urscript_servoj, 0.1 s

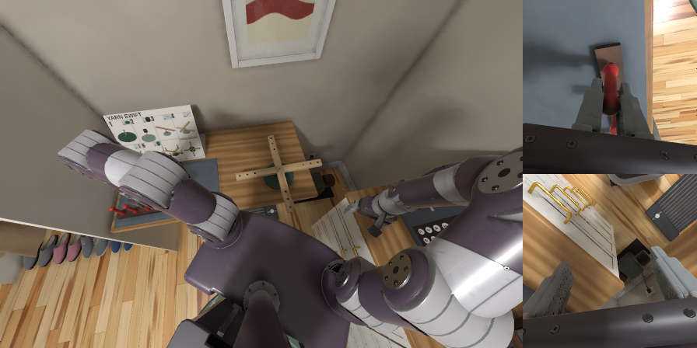R joints 10 4 27 129 3 19 -13, 325 -228 245, -1 1 -100, 0 100 1, 94. L joints 92 36 43 77 1 19 11, 63 606 108, -2 8 -100, -97 -25 0, 21. Torso joints 815. Base. Camera 33 30 876, 43 20 -88, 42 -91 -1
servoj([0.1765, 0.0704, 0.4707, 2.2598, 0.0449, 0.3316, -0.2207]) # right
rq_move(0) # right
servoj([1.6087, 0.6260, 0.7561, 1.3379, 0.0151, 0.3400, 0.2005]) # left
rq_move(199) # left
set_torso([0.815])
set_base([0.000, 0.000, 0.0000])

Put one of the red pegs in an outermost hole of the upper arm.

servoj([0.1771, 0.0694, 0.4690, 2.2594, 0.0450, 0.3349, -0.2213]) # right
servoj([1.5758, 0.5084, 0.7628, 1.4129, 0.0077, 0.3785, 0.2398]) # left
rq_move(255) # left
set_base([0.000, 0.000, -0.0005])
